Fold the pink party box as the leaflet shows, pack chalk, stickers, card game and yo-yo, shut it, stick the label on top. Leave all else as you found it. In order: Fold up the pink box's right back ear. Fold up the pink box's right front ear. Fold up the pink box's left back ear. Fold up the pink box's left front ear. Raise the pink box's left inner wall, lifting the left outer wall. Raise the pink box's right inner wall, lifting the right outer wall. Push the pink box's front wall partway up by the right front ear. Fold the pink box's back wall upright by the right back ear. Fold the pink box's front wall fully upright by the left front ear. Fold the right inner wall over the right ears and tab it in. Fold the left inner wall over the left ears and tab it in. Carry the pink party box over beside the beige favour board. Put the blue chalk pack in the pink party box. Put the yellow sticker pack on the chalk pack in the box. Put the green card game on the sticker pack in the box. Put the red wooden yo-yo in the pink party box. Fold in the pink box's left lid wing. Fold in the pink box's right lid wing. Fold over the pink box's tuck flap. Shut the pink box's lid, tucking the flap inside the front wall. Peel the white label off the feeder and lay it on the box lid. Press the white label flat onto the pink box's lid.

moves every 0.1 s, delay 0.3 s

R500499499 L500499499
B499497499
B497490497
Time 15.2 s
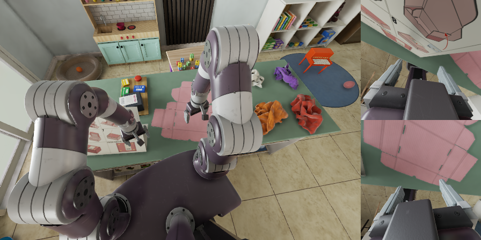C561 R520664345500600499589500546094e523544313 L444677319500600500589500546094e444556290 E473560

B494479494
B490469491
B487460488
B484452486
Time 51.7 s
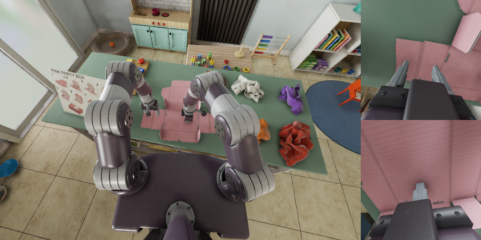C562 R514711359500600501510499599000e523591330 L451703370502600499600498491062e454584335 E503562

L502511501
L505509500501500501500
L507505500
L508502499
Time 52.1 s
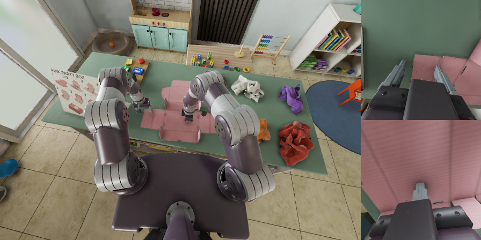C562 R514711359501600501510499599000e524591330 L441709375507600498599492491076e443593338 E503562

L508501499
L507501500
hold
hold
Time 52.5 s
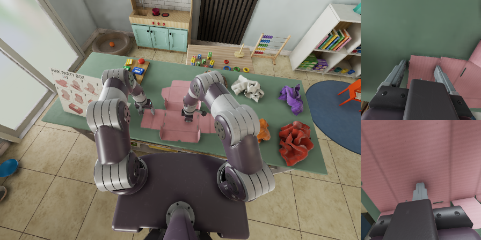C562 R514711359501600501510499599000e523591330 L443711375507600499599493491076e444595339 E503562

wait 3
L502501500
L503502500
hold
L503502500
hold
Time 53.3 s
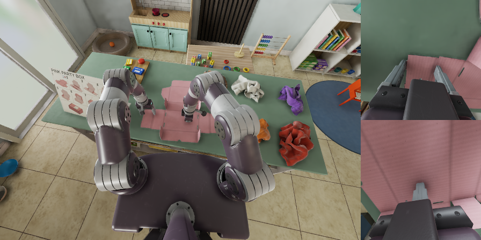C562 R514711359501600501510499599000e523591330 L444711375506600499599494492076e446595339 E503562

hold
L504499500
L505496499
L505491499
L506487499
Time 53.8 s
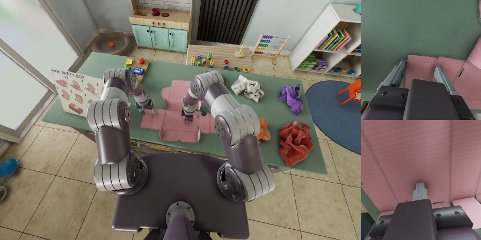C562 R514711359501600501510499599000e524591330 L445711375506600500599494492077e446595339 E503562

L508484499
L510483498
L509489498
L506497499
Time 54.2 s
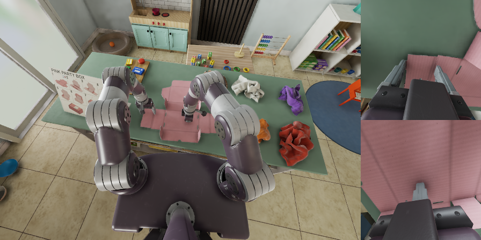C562 R514711359501600501510499599000e524591330 L445707375506600500599494492077e447591338 E503562

L504501499
hold
L505500499
L510493498
